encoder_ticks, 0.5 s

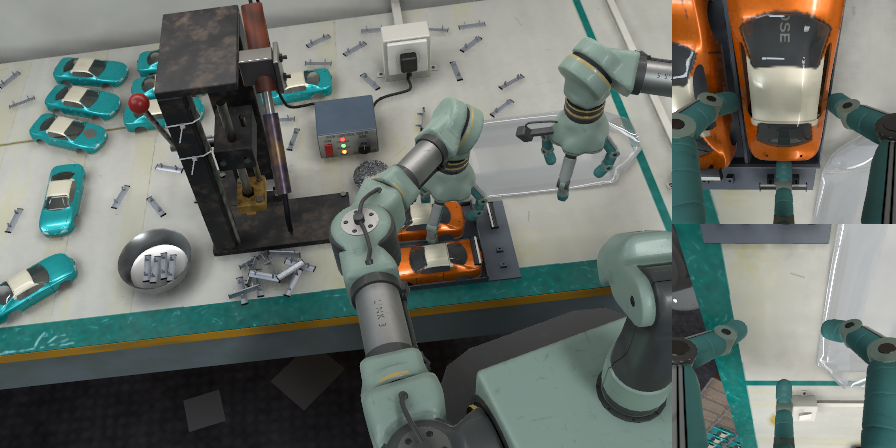R joints 93 44 -89 99 -125 114 -118, 508 -239 133, 0 0 -100, 71 -70 0, 78, tips 0 -47 147, 41 23 147, -41 24 146. L joints 81 -4 -88 53 -137 110 37, 582 -36 30, 2 7 -100, 96 27 4, 88, tips 0 52 147, 46 -27 147, -44 -25 146. Torso joints 261. Base. Camera -247 322 1192, 61 -11 -79, -32 -94 -11
3108,2551,1039,3177,629,3342,711,78,0,-47,147,41,23,147,-41,24,146,2975,2007,1051,2655,486,3294,2474,88,0,52,147,46,-27,147,-44,-25,146,261,0,0,2048

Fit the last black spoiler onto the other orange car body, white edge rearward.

3108,2550,1039,3177,629,3342,711,78,0,-47,146,41,23,147,-41,23,146,3004,2072,1069,2789,491,3322,2525,89,0,52,147,45,-27,147,-46,-26,147,261,0,0,2048
